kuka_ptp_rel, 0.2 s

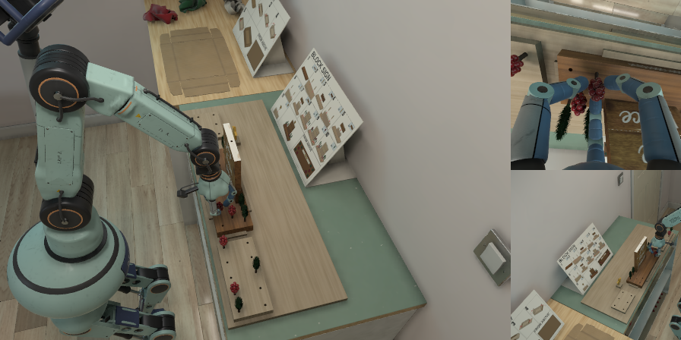R joints 4 0 128 3 36 -75, 351 -17 89, 10 1 -99, 35 94 5, 25, tips 0 -20 146, 18 10 146, -18 10 146. Torso joints 227. Base. Camera 257 -720 1033, 18 64 -74, 97 -25 2

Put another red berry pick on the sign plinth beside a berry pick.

GRIP(36.4)
SET_thumb({thumb_x 0.0, thumb_y -2.1, thumb_z 0.4})
SET_index({index_x 2.0, index_y 1.4, index_z 0.4})
SET_middle({middle_x -1.4, middle_y 1.2, middle_z 0.0})
